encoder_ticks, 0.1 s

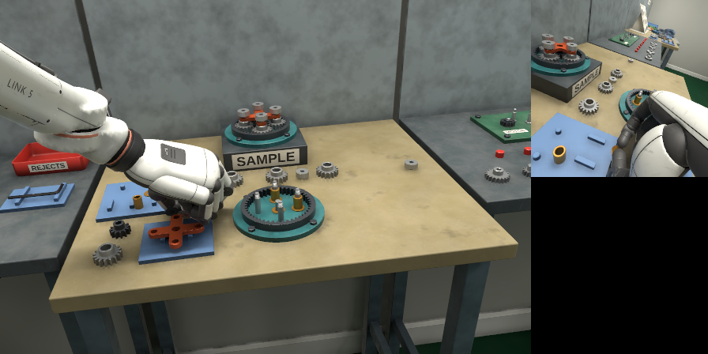R joints 4 9 116 -69 49 111, 633 -158 853, 33 2 -94, 12 -99 2, 0, tips 25 54 153, 26 82 155, 9 62 95, -14 59 84, -31 57 76. Torso joints 363. Base. Camera -70 -291 1289, 88 1 -47, -2 -100 -6
2095,2153,3371,1267,2610,3315,0,25,54,153,26,82,155,9,62,95,-14,59,84,-31,57,76,363,0,0,2048

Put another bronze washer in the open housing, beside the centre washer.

2095,2148,3369,1272,2615,3305,0,25,55,153,26,80,155,9,63,95,-15,59,85,-30,57,77,363,0,0,2048
